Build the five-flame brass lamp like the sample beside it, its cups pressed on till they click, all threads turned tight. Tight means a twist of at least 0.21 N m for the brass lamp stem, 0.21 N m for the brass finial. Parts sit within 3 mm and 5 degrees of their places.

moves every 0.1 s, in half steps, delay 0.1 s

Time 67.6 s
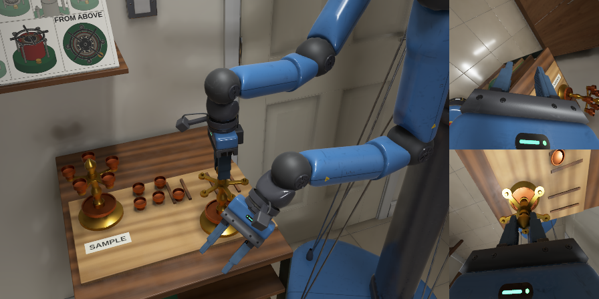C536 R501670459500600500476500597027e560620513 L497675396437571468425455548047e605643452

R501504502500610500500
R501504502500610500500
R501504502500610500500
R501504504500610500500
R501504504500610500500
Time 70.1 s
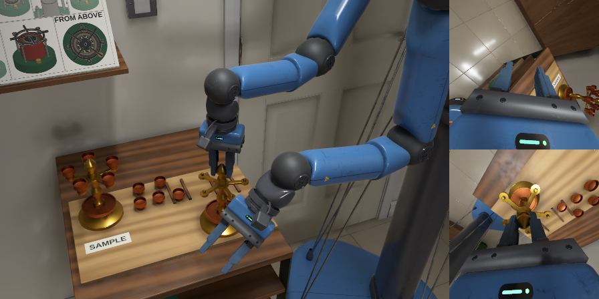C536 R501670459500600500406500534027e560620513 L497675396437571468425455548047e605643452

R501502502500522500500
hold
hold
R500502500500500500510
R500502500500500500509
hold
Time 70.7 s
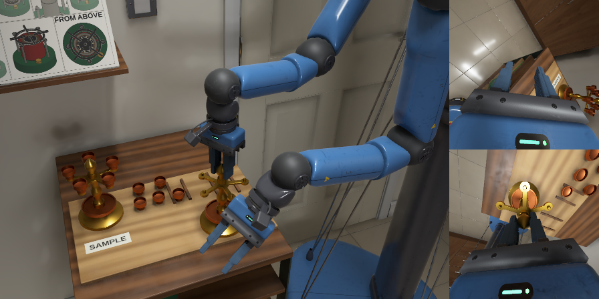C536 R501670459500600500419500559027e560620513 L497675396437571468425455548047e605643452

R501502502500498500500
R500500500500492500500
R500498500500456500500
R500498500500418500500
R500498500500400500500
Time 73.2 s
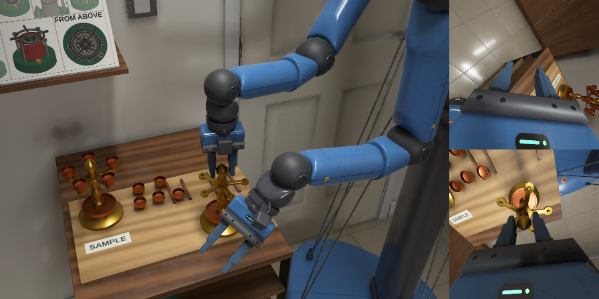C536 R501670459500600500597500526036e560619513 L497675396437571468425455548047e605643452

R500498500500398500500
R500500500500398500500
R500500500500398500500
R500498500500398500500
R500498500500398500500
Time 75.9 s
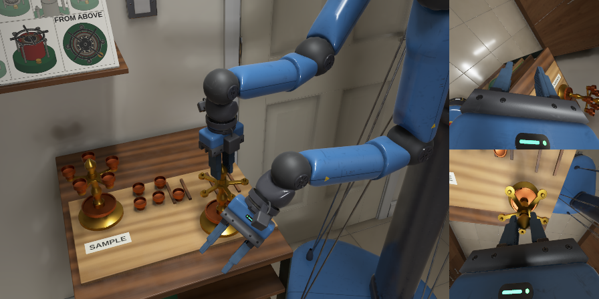C536 R501670459500600500583500556027e559619513 L497675396437571468425455548047e605643452

R500500500500610500500
R500500500501610502500
R500500500501610502500
R500500500500610500500
R500500500500610500500
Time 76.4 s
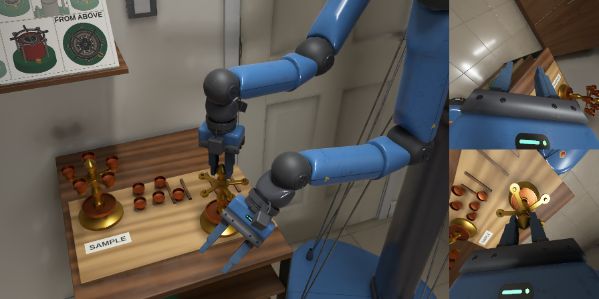C536 R501670459500600500590500457027e559619513 L497675396437571468425455548047e605643452

R500500500500608500500
R500500500500610500500
R500500500500610500500
R500500500500610500500
R500500500500610500500
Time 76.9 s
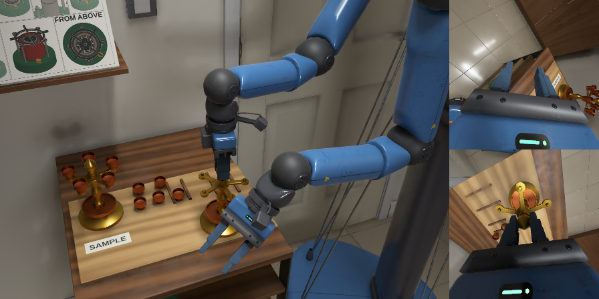C536 R501670458500600500508500400027e559619513 L497675396437571468425455548047e605643452

R500500500500608500500
R500500500500608500500
R500500500500610500500
R501500502500610500500
R501500502500610500500
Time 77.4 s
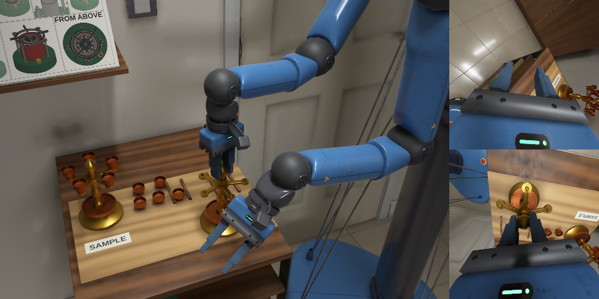C536 R501670458500600499418500443027e560620513 L497675396437571468425455548047e605643452

R501502502500610500500
R501502502500610500500
R501502502500610500500
R501502502500584500500
R501500502500540500500
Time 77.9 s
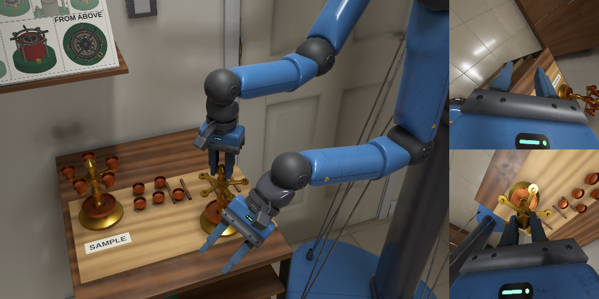C536 R501670458499600500410500543027e560620513 L497675396437571468425455548047e605643452

hold
hold
R501500502500500500510
R501500502500500500509
hold
hold
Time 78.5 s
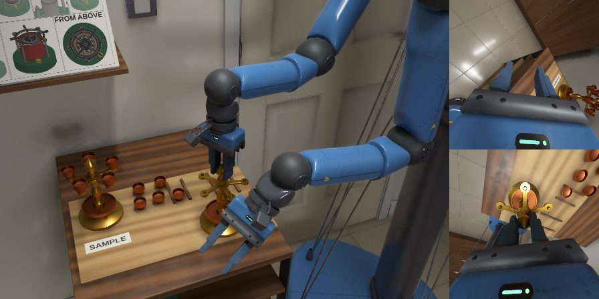C536 R501670458499600500419500558027e560620513 L497675396437571468425455548047e605643452

R500500500500492500500
R499500498500454500500
R499498498500412500500
R502498499500394500500
R500500500500390500500
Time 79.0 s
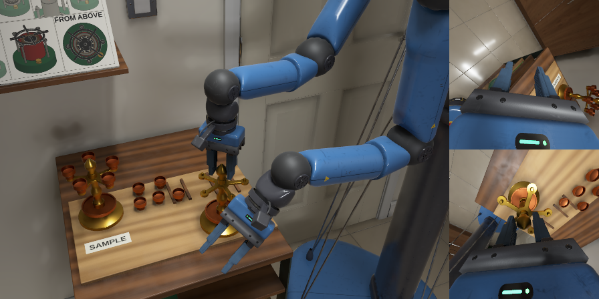C536 R501671459500600500404500527036e560620513 L497675396437571468425455548047e605643452

R500500500500390500500
R500498500500390500500
R501498502500390500500
R501500502500392500500
R500500500500392500500
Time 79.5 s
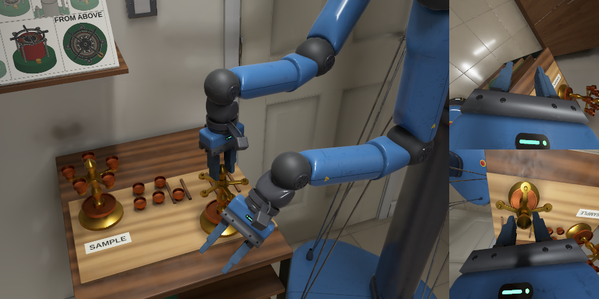C536 R501670459500600500429500430036e560620513 L497675396437571468425455548047e605643452

R500500500502390499500
R500500500502390499500
R502498499500390500500
R502498499500390500500
R500500500500392500500
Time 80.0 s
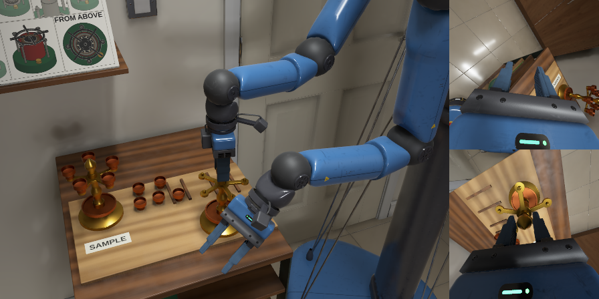C536 R501670459500600500524500403036e560619513 L497675396437571468425455548047e605643452

R500500500500392500500
R500500500500390500500
R500500500500390500500
R500498500500390500500
R500498500500390500500
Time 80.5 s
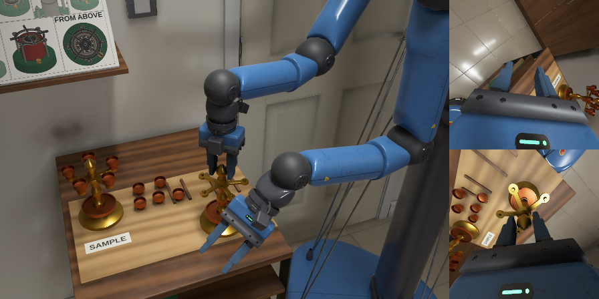C536 R501671458500600500596500472036e560619513 L497675396437571468425455548047e605643452

R500500500500392500500
R501500502500392500500
R501498502500390500500
R500500500500390500500
R500500500500392500500
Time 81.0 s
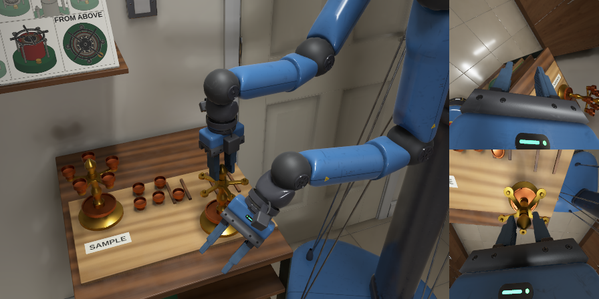C536 R501670459500600500572500569036e560619513 L497675396437571468425455548047e605643452

R500498500500390500500
R500498500500390500500
R500500500500390500500
R500500500500398500500
R500500500498438501500
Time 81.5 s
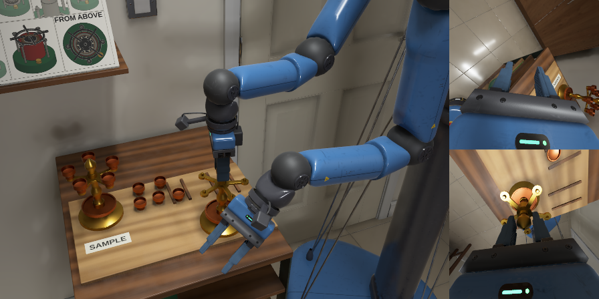C536 R501670459500600500476500597036e559619513 L497675396437571468425455548047e605643452

R500500500498478501500
hold
hold
R502498499500502500464
hold
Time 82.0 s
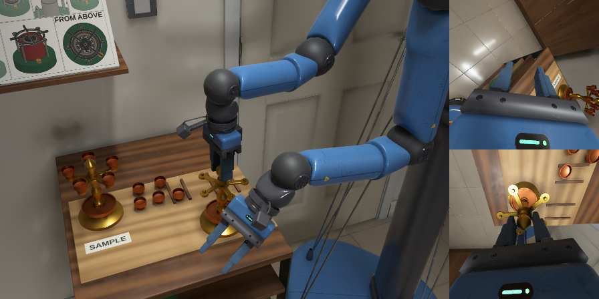C536 R501671459500600500450500587036e560620513 L497675396437571468425455548047e605643452

hold
hold
hold
hold
hold
R500500500
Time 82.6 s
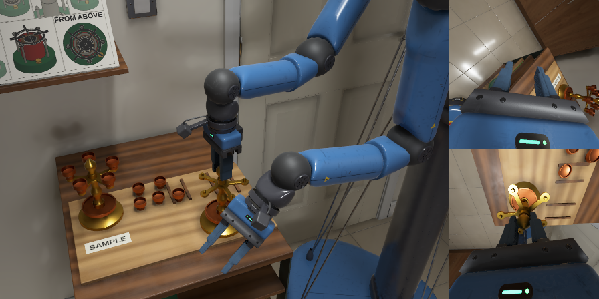C536 R501670458500600500451500587027e560620513 L497675396437571468425455548047e605643452

R500500500500508500500
R500500500500546500500
R500500500500586500500
R500500500500606500500
R500500500500610500500
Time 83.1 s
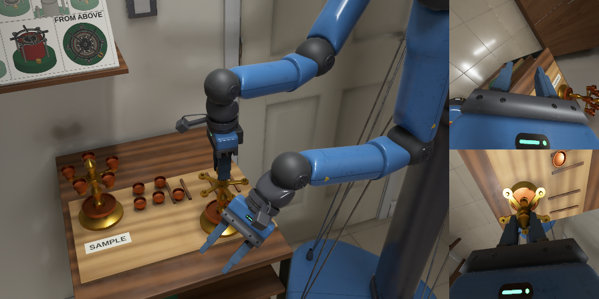C536 R501670458500600500483500598027e560620513 L497675396437571468425455548047e605643452

R500500500500610500500
R500500500500608500500
R500500500500610500500
R501500502500610500500
R501500502500608500500
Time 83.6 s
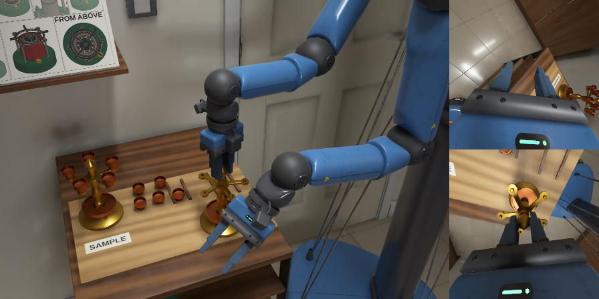C536 R501670458500600500577500564027e560620513 L497675396437571468425455548047e605643452

R501500502500610500500
R501500502500610500500
R500500500500610500500
R500500500500610500500
R501500502500608500500
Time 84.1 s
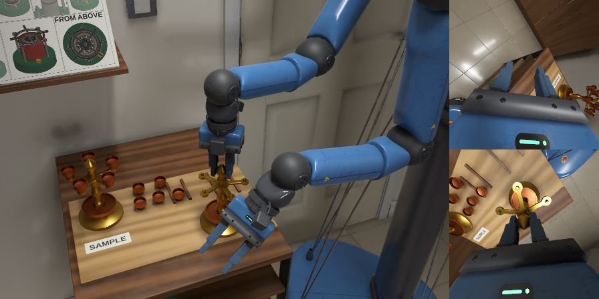C536 R501670458500600500594500466027e559619513 L497675396437571468425455548047e605643452

R501500502500610500500
R501500502500610500500
R501500502500610500500
R500500500500610500500
R500500500500608500500
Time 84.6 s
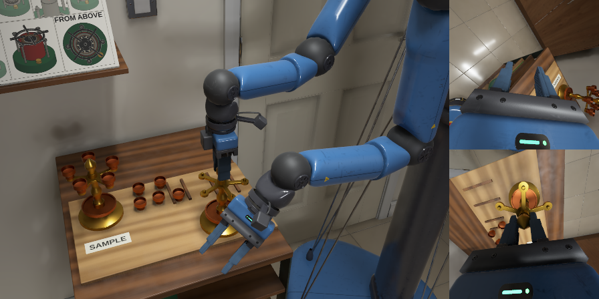C536 R501671458500600500518500402027e559619513 L497675396437571468425455548047e605643452

R500500500500610500500
R500500500500610500500
R500500500500610500500
R500500500500608500500
R500500500500608500500
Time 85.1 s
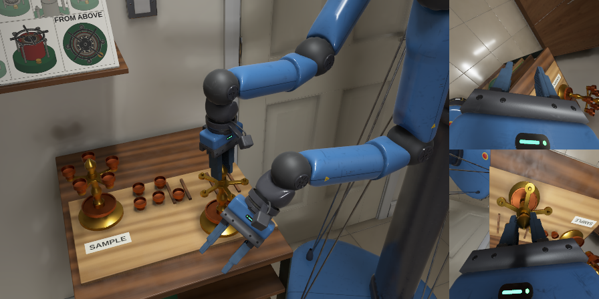C536 R501671458500600500424500435027e559619513 L497675396437571468425455548047e605643452

R500500500500610500500
R500500500500610500500
R500500500500610500500
R500500500500602500500
R500500500500564500500
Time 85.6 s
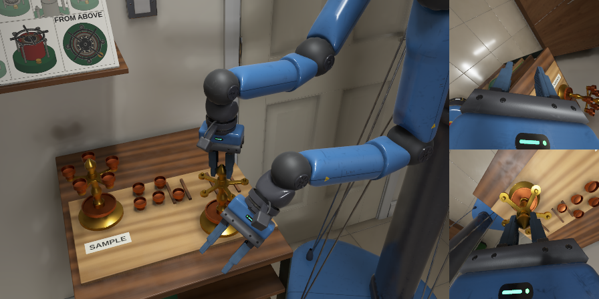C536 R501671459500600500406500533027e559620513 L497675396437571468425455548047e605643452

hold
hold
hold
R500500500500500500510
R500500500500500500509
hold
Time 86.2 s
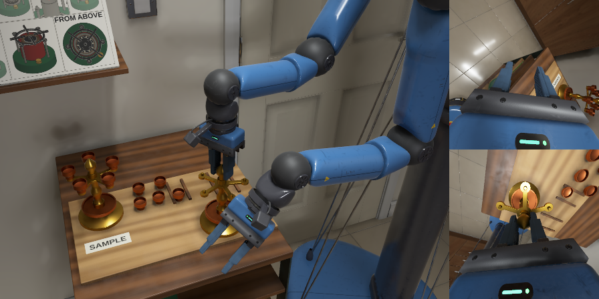C536 R501671458500600500419500558027e560620513 L497675396437571468425455548047e605643452

hold
R500500500500476500500
R500500500500430500500
R500500500500400500500
R500498500500392500500
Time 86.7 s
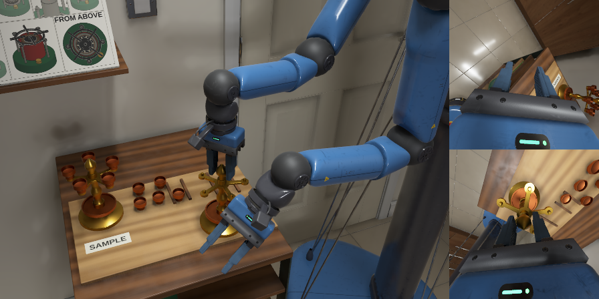C536 R501671458500600500407500536036e559619513 L497675396437571468425455548047e605643452

R500498500500390500500
R500500500500390500500
R503500501500392500500
R503500501500392500500
R500500500500390500500
